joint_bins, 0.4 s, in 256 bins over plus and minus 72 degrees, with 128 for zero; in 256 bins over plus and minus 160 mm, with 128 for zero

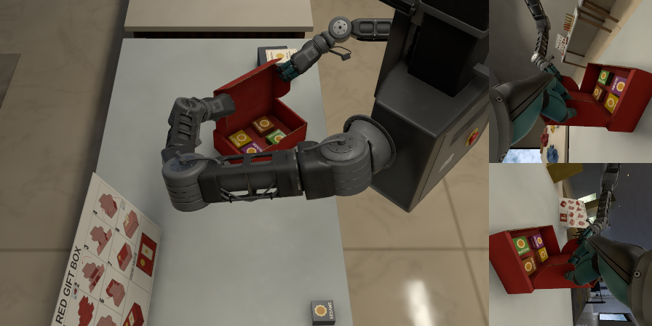R joints 34 57 -52 102 109 -38 -103, 538 -166 203, 57 30 -76, -23 95 19, 0, tips 15 41 123, 22 53 125, 5 53 125, -13 53 122. L joints 73 46 -98 87 -34 36 51, 568 86 199, 48 -42 -77, 45 87 -20, 0, tips 15 -42 123, 21 -53 126, 4 -53 125, -14 -52 123. Torso joints 450. Base. Camera -315 910 1416, 44 -46 -77, -72 -70 1

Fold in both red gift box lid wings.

134 132 111 141 71 160 199 1 128 128 128 128 128 128 128 127 128 128 127 127 129 132 121 145 127 90 144 0 127 129 128 128 128 128 128 128 128 128 128 128 128 128 128 128
